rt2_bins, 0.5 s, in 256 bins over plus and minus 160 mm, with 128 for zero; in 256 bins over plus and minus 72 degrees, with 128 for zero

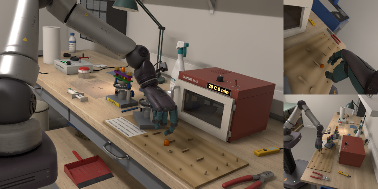R 493 -61 69, 0 0 -100, 18 -98 0, 28, tips 15 25 124, 24 68 126, 6 68 126, -10 40 66, -22 39 60. Base. Camera -97 -702 456, 58 75 -31, 80 -59 7

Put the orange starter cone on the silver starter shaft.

0 128 128 127 128 128 128 180 128 128 128 128 128 128 128 128 128 128 128 128 128 128 128 128 128 128
